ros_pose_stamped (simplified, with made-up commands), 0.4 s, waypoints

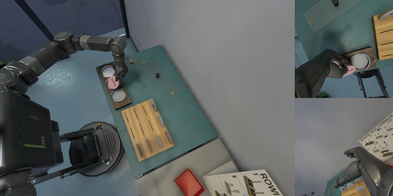R 462 -370 427, 41 90 -13, 91 -41 0, 96, tips 15 -12 123, 21 106 124, 4 106 125, -13 107 122, -28 104 102. L 451 218 118, -70 -35 -63, -58 -23 78, 0, tips 15 -40 123, 24 -52 125, 7 -52 125, -10 -42 56, -22 -42 51. Base. Camera 472 -249 840, 13 36 -92, 93 -37 -1
right_pose: {position: {x: 0.4618, y: -0.3704, z: 0.4266}, orientation: {x: -0.634, y: -0.407, z: -0.552, w: 0.358}}
right_gripper: {position: 0.0960}
right_thumb: {thumb_x: 0.0149, thumb_y: -0.0120, thumb_z: 0.1231}
right_index: {index_x: 0.0211, index_y: 0.1056, index_z: 0.1242}
right_middle: {middle_x: 0.0039, middle_y: 0.1063, middle_z: 0.1253}
right_ring: {ring_x: -0.0125, ring_y: 0.1067, ring_z: 0.1216}
right_little: {little_x: -0.0281, little_y: 0.1044, little_z: 0.1022}
left_pose: {position: {x: 0.4512, y: 0.2184, z: 0.1176}, orientation: {x: 0.755, y: -0.493, z: -0.216, w: 0.373}}
left_gripper: {position: 0.0000}
left_thumb: {thumb_x: 0.0153, thumb_y: -0.0398, thumb_z: 0.1235}
left_index: {index_x: 0.0241, index_y: -0.0519, index_z: 0.1251}
left_middle: {middle_x: 0.0070, middle_y: -0.0516, middle_z: 0.1251}
left_ring: {ring_x: -0.0104, ring_y: -0.0422, ring_z: 0.0560}
left_little: {little_x: -0.0219, little_y: -0.0419, little_z: 0.0509}
base: {forward: 0.0000, left: 0.0000, turn_left: 0.000}

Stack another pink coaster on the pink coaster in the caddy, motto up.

right_pose: {position: {x: 0.4618, y: -0.3696, z: 0.4269}, orientation: {x: -0.633, y: -0.407, z: -0.552, w: 0.358}}
left_pose: {position: {x: 0.4414, y: 0.2487, z: 0.1015}, orientation: {x: 0.754, y: -0.477, z: -0.241, w: 0.383}}
left_thumb: {thumb_x: 0.0168, thumb_y: -0.0547, thumb_z: 0.1174}
left_index: {index_x: 0.0220, index_y: -0.0444, index_z: 0.1221}
left_middle: {middle_x: 0.0057, middle_y: -0.0435, middle_z: 0.1210}
left_ring: {ring_x: -0.0106, ring_y: -0.0424, ring_z: 0.0558}
left_little: {little_x: -0.0216, little_y: -0.0419, little_z: 0.0508}
base: {forward: -0.0001, left: -0.0001, turn_left: 0.000}
